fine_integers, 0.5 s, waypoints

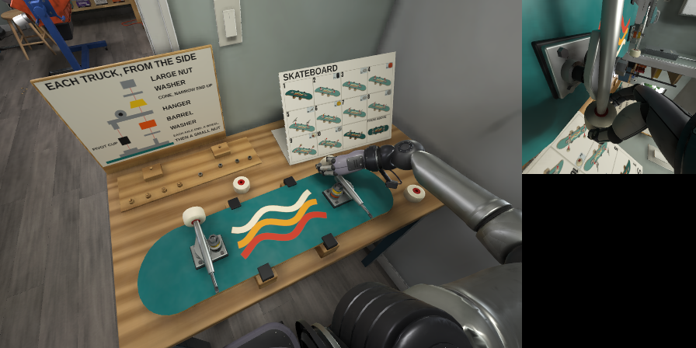R 439 -402 109, 76 -1 -65, 2 100 0, 49, tips 13 6 104, 20 68 105, 4 67 104, -8 36 47. Base. Head -25 52. Camera 118 -36 635, 56 -26 -79, -42 -91 0
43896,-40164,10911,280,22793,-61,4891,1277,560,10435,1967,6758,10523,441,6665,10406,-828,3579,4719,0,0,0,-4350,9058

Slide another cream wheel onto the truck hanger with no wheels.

43877,-40048,10876,270,22801,-55,6910,1274,-438,10428,1969,7932,10523,493,7870,10504,-828,3479,5119,-13,2,0,-4348,9056
